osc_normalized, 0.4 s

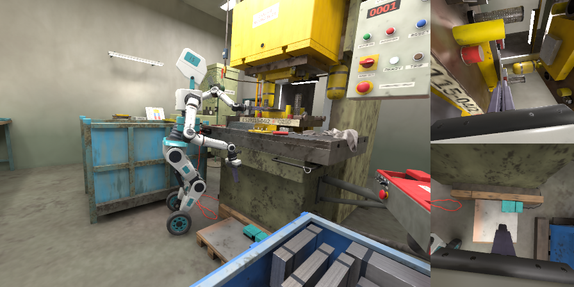R 351 -440 426, 25 3 -97, 30 -95 4, 0. L 706 -117 968, 99 -15 0, 0 0 100, 2. Base. Camera -150 -1609 890, 27 95 -16, 96 -26 4

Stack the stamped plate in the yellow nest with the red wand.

[0.115, -0.089, 0.478, 0.061, -0.192, -0.046, 0.77, 0.000, 0.000, 0.000, 0.000, 0.000, 0.000, 1.00, 0.000, 0.000, 0.000]
